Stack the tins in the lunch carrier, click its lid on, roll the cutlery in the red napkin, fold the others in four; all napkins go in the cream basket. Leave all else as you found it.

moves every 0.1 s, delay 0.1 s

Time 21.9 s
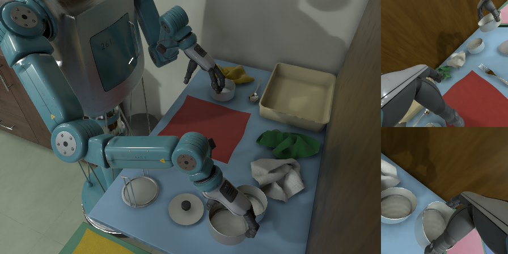C544 R522665340500600500585500447096t515487622i521601625m504599626e432627370 L507645449500600500409500541096t515512623i521394624m504394625e470649507

hold
hold
hold
hold
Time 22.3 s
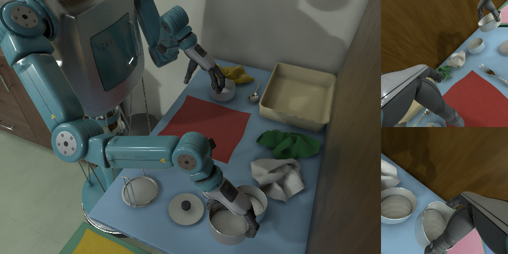C544 R522665340500600500585500447096t515487622i521601625m504599626e432627370 L507645449500600500409500541096t515512623i521394624m504394625e470649507

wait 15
R497497502500499500500
R493494505500497500500
R486490510500495500500
R480486514500493500500
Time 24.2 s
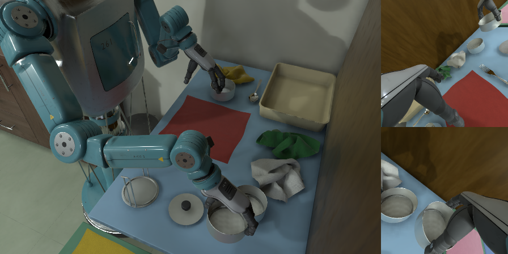C544 R521664341500600500586500448096t515487622i521601625m504599626e430628369 L507645449500600500409500541096t515512623i521394624m504394625e470649507

R475482518500492500500
R472480521500490501500
R470479522501489501500
R470478521501489500500
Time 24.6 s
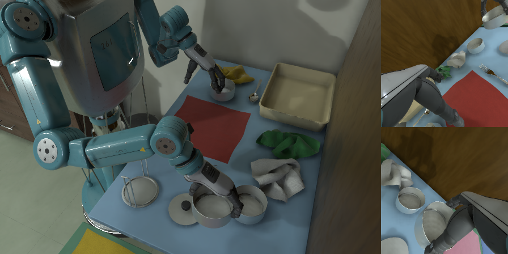C544 R511657348500600499591499459096t515487622i521601625m504599626e420631366 L507645449500600500409500541096t515512623i521394624m504394625e470649507

R470478521501490500500
R470478521500490501500
R470480521500490501500
R470482521501490501500
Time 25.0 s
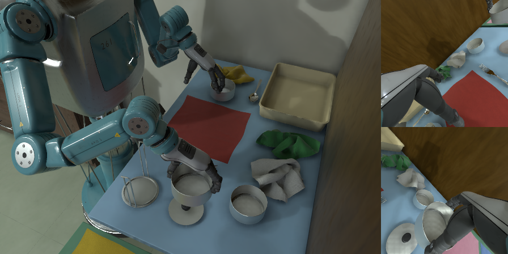C544 R498647357501600499596499473096t515487622i521601625m504599626e409631362 L507645449500600500409500541096t515512623i521394624m504394625e470649507

R470487520501490501500
R469492519501490500500
R468496518501491500500
R467499518500491501500
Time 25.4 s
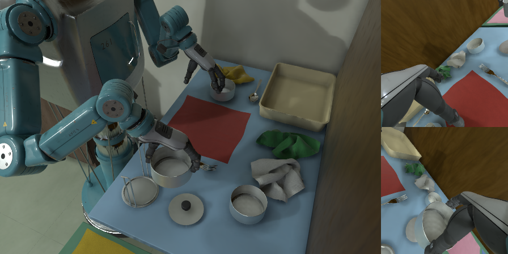C544 R485642366501600500599499488096t515487622i521601625m504599626e399630360 L507645449500600500409500541096t515512623i521394624m504394625e470649507

R467500518500491501500
R468501517501491500500
R469501516501492500500
R471502515500493501500
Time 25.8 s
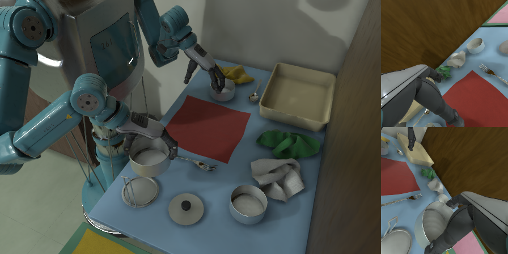C544 R471642374501600500600499501096t515487622i521601625m504599626e385628359 L507645449500600500409500541096t515512623i521394624m504394625e470649507

R476502512500495501500
R482502509500496500500
R488502506
R494502503
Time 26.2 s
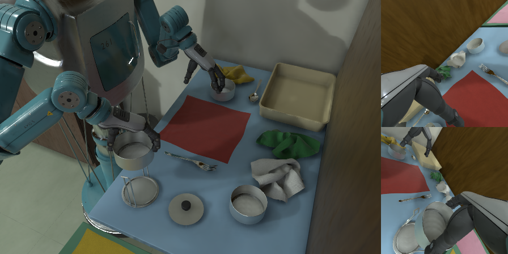C544 R460642379501600500600499510096t515487622i521601625m504599626e373627362 L507645449500600500409500541096t515512623i521394624m504394625e470649507

R498501501500500501500
hold
hold
hold
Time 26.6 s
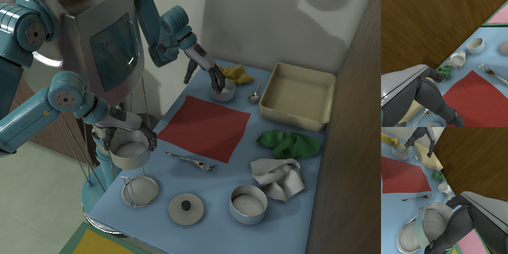C544 R459643380500600500599500510096t515487622i521601625m504599626e372627362 L507645449500600500409500541096t515512623i521394624m504394625e470649507

R500501500501500500500
R501503500502500499500
R501505499
R501505499501500498500
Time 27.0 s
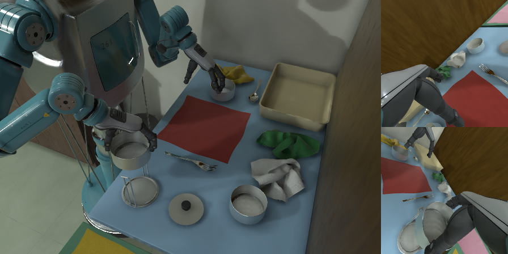C544 R459644380501600502599499510096t515487622i521601625m504599626e372628363 L507645449500600500409500541096t515512623i521394624m504394625e470649507

R501505500
R500505500501500499500
R500506500
R500506500
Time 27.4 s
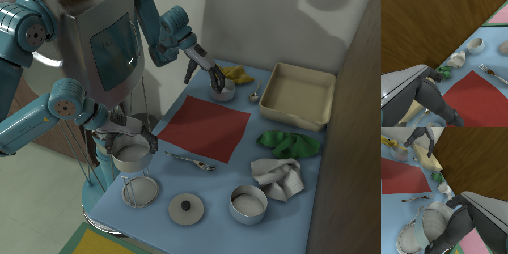C544 R459646380503600503599497510096t515487622i521601625m504599626e370629364 L507645449500600500409500541096t515512623i521394624m504394625e470649507

R500505501
R500505501
R500506500
R500506499
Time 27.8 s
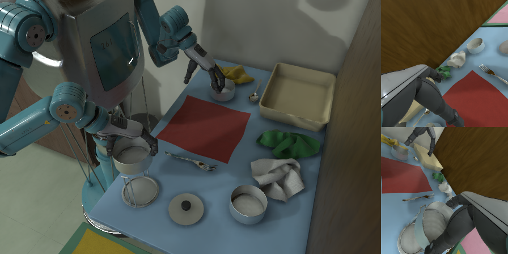C544 R459649380503600503599497510096t515487622i521601625m504599626e369630366 L507645449500600500409500541096t515512623i521394624m504394625e470649507

R500505500e499505505
R500505500
R500505500
R500504500
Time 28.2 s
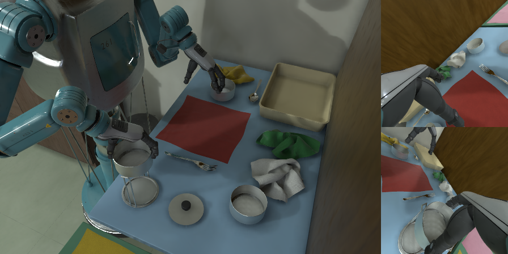C544 R459651380502600503599497510096t515487622i521601625m504599626e369631368 L507645449500600500409500541096t515512623i521394624m504394625e470649507

hold
hold
hold
R500503500
R500507500
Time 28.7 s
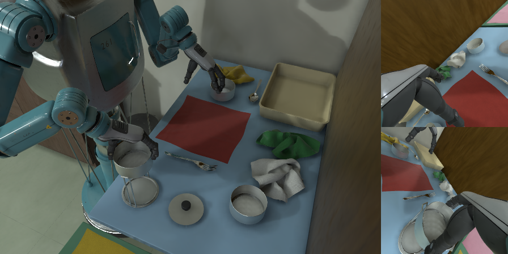C544 R459652380503600503599497510096t515487622i521601625m504599626e368631368 L507645449500600500409500541096t515512623i521394624m504394625e470649507

R500512500
R500517500
R500519500
R500520501
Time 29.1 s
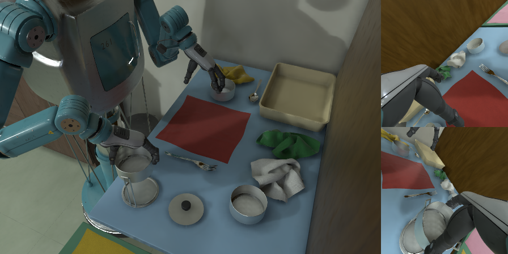C544 R459658380502600503599497510096t515487622i521601625m504599626e367632370 L507645449500600500409500541096t515512623i521394624m504394625e470649507

R500521501
R500521500
R500521500
R500521500
